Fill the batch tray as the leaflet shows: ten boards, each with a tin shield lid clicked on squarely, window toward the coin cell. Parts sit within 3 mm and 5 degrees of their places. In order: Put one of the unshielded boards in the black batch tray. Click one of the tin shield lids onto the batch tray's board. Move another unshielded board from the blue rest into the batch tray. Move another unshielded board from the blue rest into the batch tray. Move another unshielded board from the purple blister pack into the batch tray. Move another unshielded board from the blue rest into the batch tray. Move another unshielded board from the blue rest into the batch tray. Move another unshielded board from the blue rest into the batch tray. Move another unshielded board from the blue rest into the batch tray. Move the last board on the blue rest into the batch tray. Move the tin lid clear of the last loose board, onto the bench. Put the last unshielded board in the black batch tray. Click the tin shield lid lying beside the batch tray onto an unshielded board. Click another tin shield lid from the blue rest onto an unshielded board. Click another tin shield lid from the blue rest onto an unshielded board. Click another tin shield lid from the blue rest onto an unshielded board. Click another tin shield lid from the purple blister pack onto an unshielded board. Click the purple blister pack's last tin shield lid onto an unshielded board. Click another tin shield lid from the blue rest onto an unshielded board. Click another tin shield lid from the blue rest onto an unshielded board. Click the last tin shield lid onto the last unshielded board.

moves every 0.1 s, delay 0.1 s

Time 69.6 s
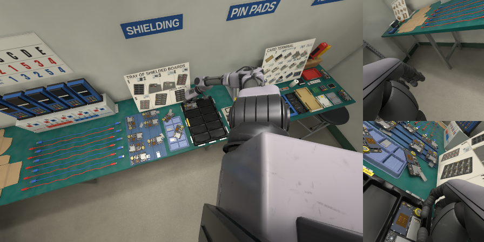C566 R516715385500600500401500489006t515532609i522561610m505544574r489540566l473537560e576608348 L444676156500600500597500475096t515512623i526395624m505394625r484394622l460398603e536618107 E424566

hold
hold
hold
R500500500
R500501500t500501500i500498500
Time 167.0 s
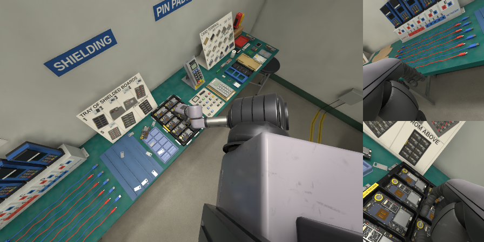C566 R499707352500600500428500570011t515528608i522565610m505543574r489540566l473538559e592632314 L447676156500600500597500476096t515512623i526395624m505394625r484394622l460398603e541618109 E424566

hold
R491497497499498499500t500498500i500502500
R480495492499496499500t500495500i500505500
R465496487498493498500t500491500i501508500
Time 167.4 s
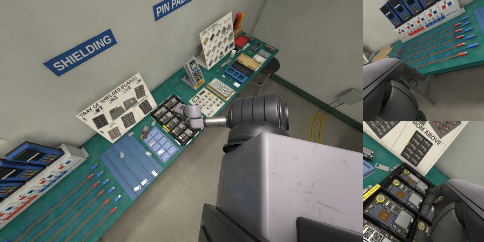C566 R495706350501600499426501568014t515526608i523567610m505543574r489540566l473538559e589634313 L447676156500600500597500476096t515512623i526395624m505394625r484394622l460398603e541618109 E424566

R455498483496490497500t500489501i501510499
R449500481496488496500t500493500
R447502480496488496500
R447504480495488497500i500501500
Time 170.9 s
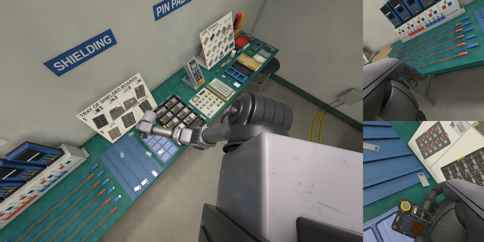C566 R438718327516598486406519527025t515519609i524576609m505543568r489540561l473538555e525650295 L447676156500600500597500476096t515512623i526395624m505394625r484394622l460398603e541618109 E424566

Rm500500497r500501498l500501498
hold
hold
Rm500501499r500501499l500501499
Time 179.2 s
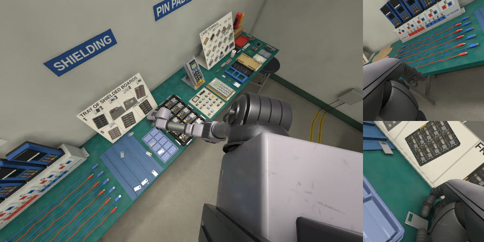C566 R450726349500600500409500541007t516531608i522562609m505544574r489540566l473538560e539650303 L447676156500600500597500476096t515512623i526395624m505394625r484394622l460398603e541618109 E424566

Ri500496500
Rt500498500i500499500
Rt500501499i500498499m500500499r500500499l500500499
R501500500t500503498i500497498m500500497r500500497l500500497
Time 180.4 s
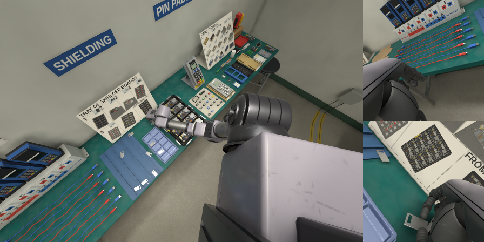C566 R450720348500600500409500541005t515531609i522559610m505544567r488541559l473538554e542650304 L447676156500600500597500476096t515512623i526395624m505394625r484394622l460398603e541618109 E424566

R501499501m500501498r500501499l500501499
R507497505500502500500
R515494511500505500500
R526494521500510500500
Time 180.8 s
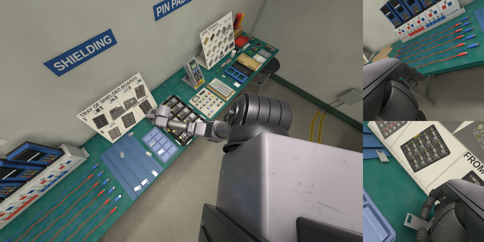C566 R452719350500600500410500543006t515531609i522559610m505545565r488542558l472539553e545650305 L447676156500600500597500476096t515512623i526395624m505394625r484394622l460398603e541618109 E424566

R535495528499513500500
R540497532499514500500
R542499533500515501500
R542500534500516501500
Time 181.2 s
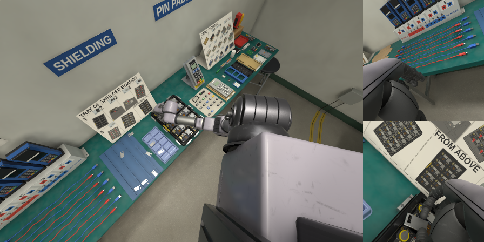C566 R467717362500600499419501559006t515531609i522559610m505545565r488542558l472539553e559646314 L447676156500600500597500476096t515512623i526395624m505394625r484394622l460398603e541618109 E424566

R542502533499515500500
R541503533499515500500
R538505530500514500500
R530507523500511500500
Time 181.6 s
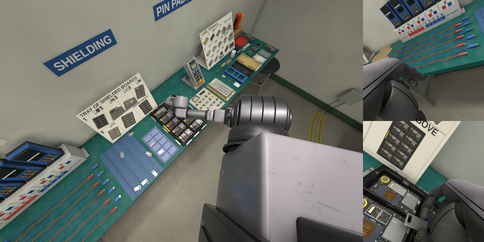C566 R485718376499600498435501576006t515531609i522559610m505545565r488542558l472539553e569640322 L447676156500600500597500476096t515512623i526395624m505394625r484394622l460398603e541618109 E424566

R519507515500507500500
R509505508500504500500
hold
hold
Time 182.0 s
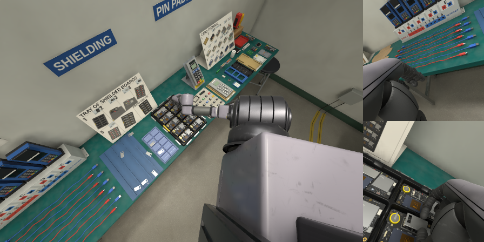C566 R492720382498600498442501582006t515531609i522559610m505545565r488542558l472539553e570638324 L447676156500600500597500476096t515512623i526395624m505394625r484394622l460398603e541618109 E424566

hold
R500503499501500499500
R500507498
R500507499
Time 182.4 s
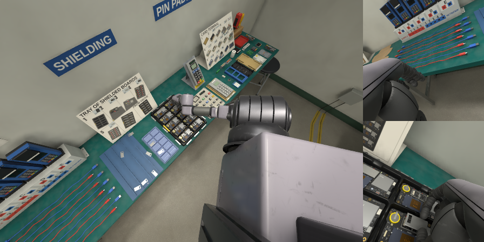C566 R492721382499600498443501582006t515531609i522559610m505545565r488542558l472539553e569639322 L447676156500600500597500476096t515512623i526395624m505394625r484394622l460398603e541618109 E424566

R499505500t501504498i500496498
Rt500501499i500499499
Rt500499500i500501500
hold
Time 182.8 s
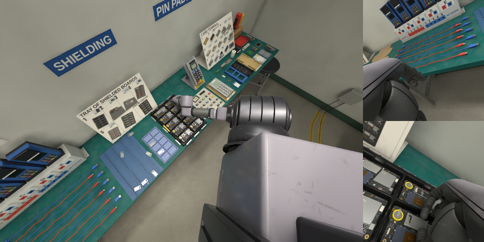C566 R492723382499600499442501582006t515531609i522559610m505545565r488542558l472539553e568640322 L447676156500600500597500476096t515512623i526395624m505394625r484394622l460398603e541618109 E424566

Rt500499500i500502500
Rt500498500
Rt500497500i500503500
Rt500499500
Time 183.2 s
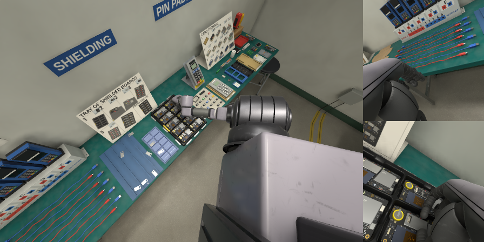C566 R492723382499600499442501582009t515529609i522561609m505545565r488542558l472539553e568640322 L447676156500600500597500476096t515512623i526395624m505394625r484394622l460398603e541618109 E424566

Ri500503501
Ri500503501
Ri500504501
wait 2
R499498501501500499500i500503502
R499497501502503499500t500503500i500500501m500499510r500498509l501498507
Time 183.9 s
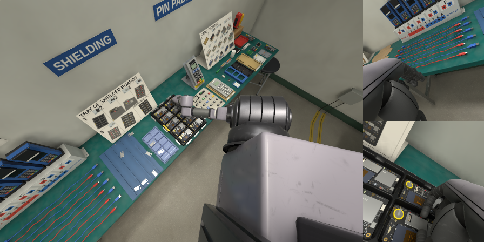C566 R492723382499600499442501582010t515529609i522563609m505545565r488542558l472539553e568640322 L447676156500600500597500476096t515512623i526395624m505394625r484394622l460398603e541618109 E424566

R500498500501521499500t500506500i499495500
R501500499500540499500i499494499
R499500499500550500500i499494499m500500502
R499500500501551500500t500502500i499494500
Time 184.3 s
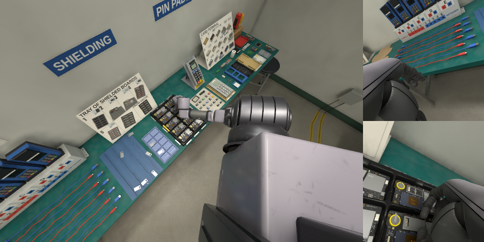C566 R492722382500600499478501598002t515534609i522559610m505544574r489540566l473537559e560644317 L447676156500600500597500476096t515512623i526395624m505394625r484394622l460398603e541618109 E424566

R500500501500552499500i499495500
R500500500500553499500t500503500i499495500
R499500500500551499500t500504500i500495500
R500500499500548498500t500504500
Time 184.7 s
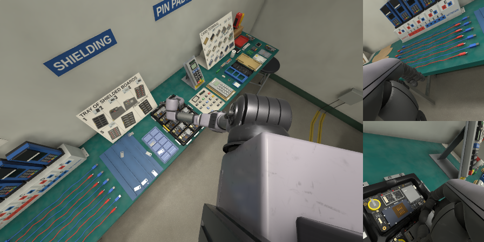C566 R492722382499600500552501585000t515536609i521552610m505543574r489540566l473537559e539646315 L447676156500600500597500476096t515512623i526395624m505394625r484394622l460398603e541618109 E424566

R498499494500531498500t500505499
R497500489t500505499i500499499
R500505490t501502498i500497498m500500499r500500499l500500499
R501508495t501502498m500500497r500500497l500500498
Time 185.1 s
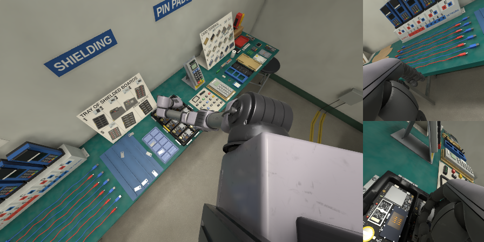C566 R491723379500600500579500561000t515540609i521551610m505543574r489540566l473537559e531646315 L447676156500600500597500476096t515512623i526395624m505394625r484394622l460398603e541618109 E424566

R500507499l500500498
R500508497t501504499i500496498m500500497r500500497l500500497
R501510495m500500497r500500497
R501512494m500500497r500500497l500500498
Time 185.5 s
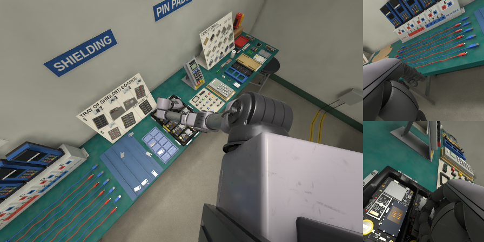C566 R491724379501600501579499561000t515540607i521550608m505543571r489540563l473537556e530646314 L447676157500600500597500476096t515512623i526395624m505394625r484394622l460398603e541618109 E424566

R502514493m500500497r500500497l500500498
R503515492m500500497r500501497
R503515492m500500497l500501498
hold
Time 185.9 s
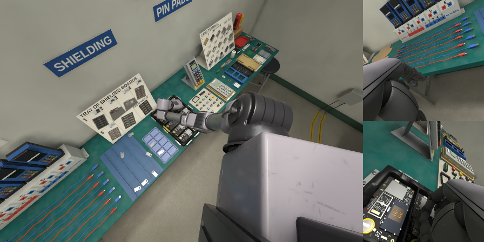C566 R491724378500600502579499562000t515541606i521549607m505544567r488541559l473537554e530646313 L447676157500600500597500476096t515512623i526395624m505394625r484394622l460398603e541618109 E424566

R503515492m500501498r500501499
R503514492t501503501l500501499
R503510494t501500501i500500501m500500501r500500501l500500501
R502504497t501496502i501506502m500500506r500499505l500499504
R501498499t501492503i501510503m500498508r500498507l500499505
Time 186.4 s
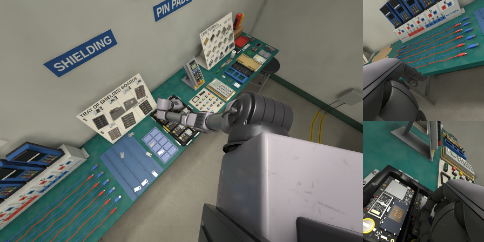C566 R491724378500600501579500562000t515540606i521550607m505544567r488541560l473538554e530646314 L447676156500600500597500476096t515512623i526395624m505394625r484394622l460398603e541618109 E424566

R501492500t500492503i501510503m500500507r500499506l500499505
R504489498t500493502i501508502m500500504r500500504l500500503
R506489494t500498500i500503500
R505494493
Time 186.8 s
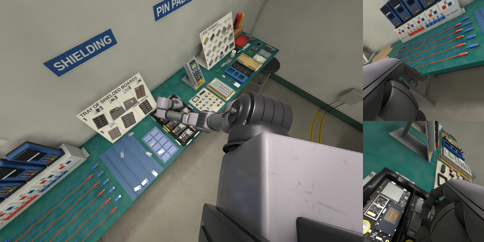C566 R492720377500600500579500561005t516532609i522561610m505543574r489540566l473537559e534646314 L447676156500600500597500476096t515512623i526395624m505394625r484394622l460398603e541618109 E424566

Ri500499500
hold
hold
R501494500
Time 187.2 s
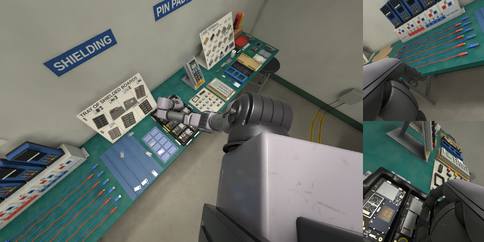C566 R493720376501600500579500561004t516532608i522560610m505543574r489540566l473538559e535646314 L447676156500600500597500476096t515512623i526395624m505394625r484394622l460398603e541618109 E424566

R500487500
R500479501
R500476500
R500478500500500501500
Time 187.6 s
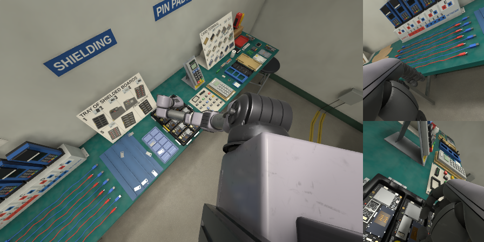C566 R493712376500600500579500562004t516532608i522560610m505543574r489540566l473538559e539646316 L447676156500600500597500476096t515512623i526395624m505394625r484394622l460398603e541618109 E424566

R500483500
R501492500
hold
hold
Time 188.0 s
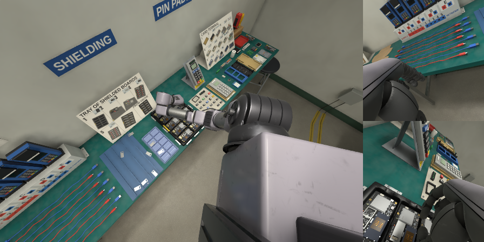C566 R493707376500600500579500562004t516532608i522560610m505543574r489540566l473538559e541646317 L447676156500600500597500476096t515512623i526395624m505394625r484394622l460398603e541618109 E424566

hold
B499502504
B495507517
B489514534
B484520550
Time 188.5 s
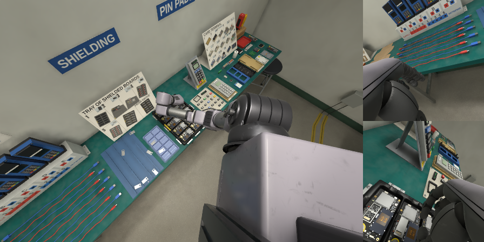C566 R486706372500600500578500563004t516532608i522560610m505543574r489540566l473538559e536645313 L444675151500600500598500478096t515512623i526395624m505394625r484394622l460398603e539617105 E424566

B481524560
R500500499 B479526565
B478526565
B480524559
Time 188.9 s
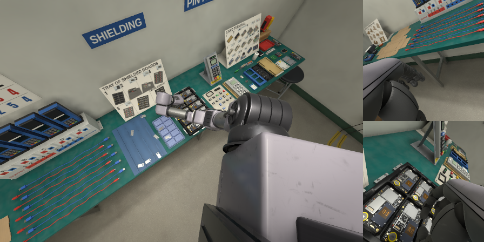C566 R481710370500600500576500565004t516532608i522560610m505543574r489540566l473538559e532648313 L444678149500600500598500480096t515512623i526395624m505394625r484394622l460398603e540620105 E424566

B484521551
B489515536
B495507518
hold
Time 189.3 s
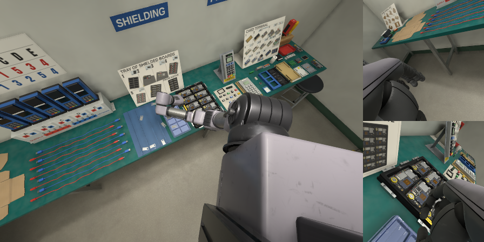C566 R492707375500600500578500562004t516532608i522560610m505543574r489540566l473538559e541645317 L449675155500600500597500477096t515512623i526395624m505394625r484394622l460398603e543617109 E424566

hold
hold
hold
hold
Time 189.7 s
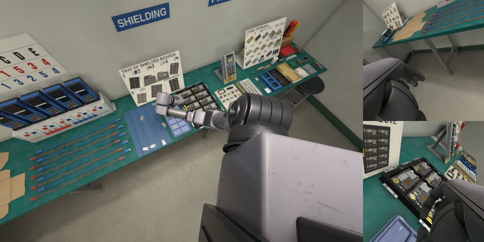C566 R493707377500600500579500562004t516532608i522560610m505543574r489540566l473538559e542645317 L448675157500600500597500476096t515512623i526395624m505394625r484394622l460398603e542618109 E424566

hold
R497498496500494500500t500498500i500503500
R493496491500487500500t500494500i501506500
R489497484500478500500t500495500
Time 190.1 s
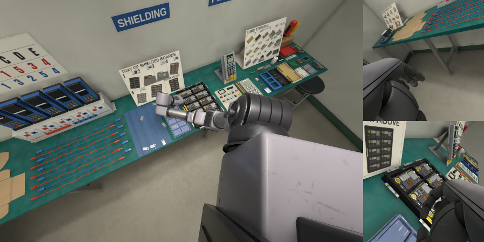C566 R492706375500600500573500568008t516530608i522563610m505543574r489540566l473538559e543646316 L448675157500600500597500476096t515512623i526395624m505394625r484394622l460398603e542618109 E424566

R486499479500471500500
R484499477500467500500
R483499477500467500500
R482500477500466501500
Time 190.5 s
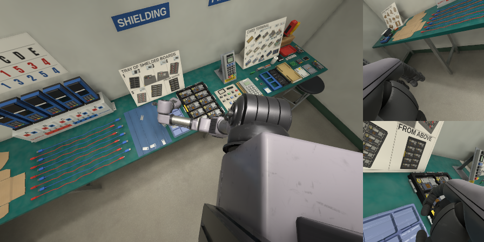C566 R485705366501600500534500594012t516527608i523566610m505543574r489540566l473538559e550649307 L448675157500600500597500476096t515512623i526395624m505394625r484394622l460398603e542617109 E424566

R483501477500467501500
R483501477500466501500
R483501477500465501500
R483501477500466501500
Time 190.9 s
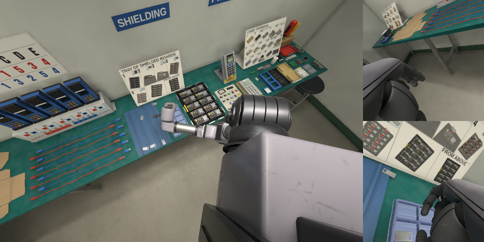C566 R478705356500600500485500599012t516527608i523566610m505543574r489540566l473538559e557650300 L448675157500600500597500476096t515512623i526395624m505394625r484394622l460398603e542618109 E424566

R483501476500466501500
R483501476499466501500
R483502477499466500500
R483502478500466500500
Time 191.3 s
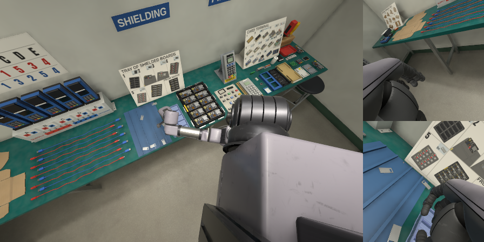C566 R471705346501600500438500579012t516527608i523566610m505543574r489540566l473538559e561650296 L448675157500600500597500476096t515512623i526395624m505394625r484394622l460398603e542618109 E424566

R483502477499466501500
R483502476499466501500
R483502477499466500500
R482502477499466500500
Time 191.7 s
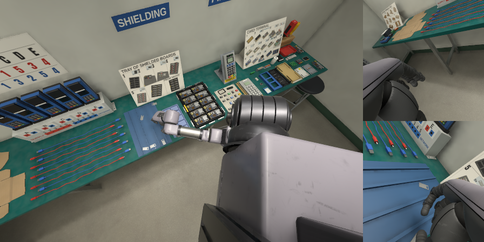C566 R464706336500600501408500539012t516527608i523566610m505543574r489540566l473538559e561650296 L448675157500600500597500476096t515512623i526395624m505394625r484394622l460398603e542618109 E424566

R482502478499466501500
R482502477499465500500
R483502477499466500500
R482503476498465500500
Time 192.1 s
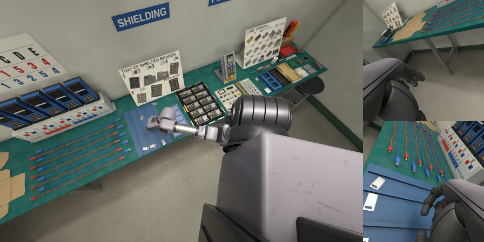C566 R456707326500600502401500490012t516527608i523566610m505543574r489540566l473538559e554650299 L448675157500600500597500476096t515512623i526395624m505394625r484394622l460398603e542618109 E424566

R482504477498466500500
R482503477499466500500
R482503476499466499500
R483504476499466499500
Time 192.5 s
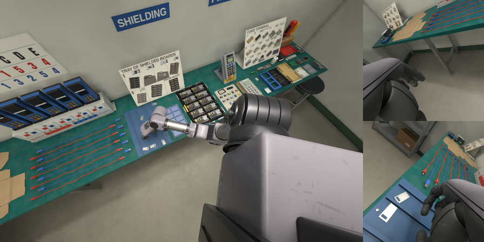C566 R449709316500600501418500443012t516527608i523566610m505543574r489540566l473538559e541650301 L448675157500600500597500476096t515512623i526395624m505394625r484394622l460398603e542618109 E424566

R482504477499466499500
R482505477499466499500
R483505477499466500500
R483507477499467500500
